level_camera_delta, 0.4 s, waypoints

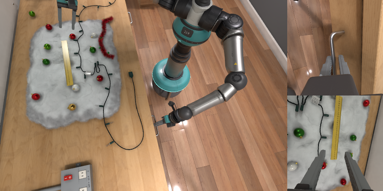R -365 586 609, -34 90 -29, -87 -42 -27, 46. L 113 900 169, -56 82 -11, -80 -57 -16, 16. Camera 935, 4 93 37, 100 -4 0

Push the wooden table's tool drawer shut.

R500500500 L510490502500500501512
